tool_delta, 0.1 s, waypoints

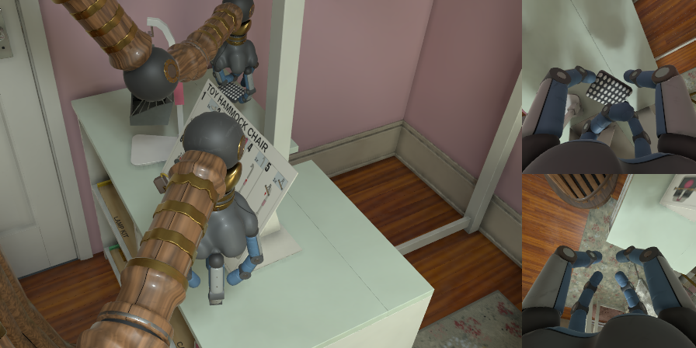R -42 745 605, -1 100 0, 99 1 13, 43, tips 0 -31 178, 31 0 179, 0 31 179, -31 0 179. L -43 895 1426, -5 98 18, 72 -9 68, 4, tips 0 49 179, 46 0 179, 0 26 113, -46 0 180. Base. Camera 1038, 3 65 76, 100 -5 0

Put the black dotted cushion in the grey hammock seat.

R500500500500500499499t500500500i500500500m500499500r501500500 L568487433494518493499t500500500i491500497m500500500r509501497 B500501500
